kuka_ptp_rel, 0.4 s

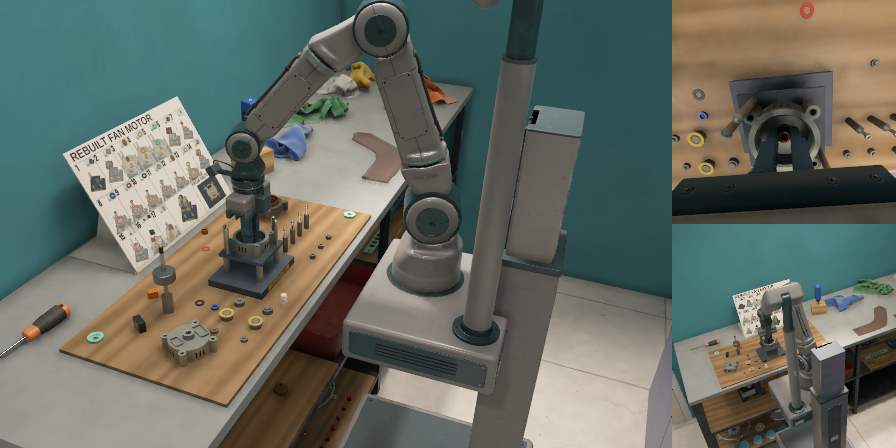R joints -14 13 1 126 0 41 17, 427 97 100, 0 0 -100, -3 -100 0, 14. Torso joints 452. Base. Camera -165 1176 827, 30 -82 -49, -93 -36 2

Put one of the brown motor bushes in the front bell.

PTP_REL {A1 0.14, A2 0.25, A3 0.04, A4 -0.28, A5 0.21, A6 0.45, A7 -0.26}
GRIP(29.0)
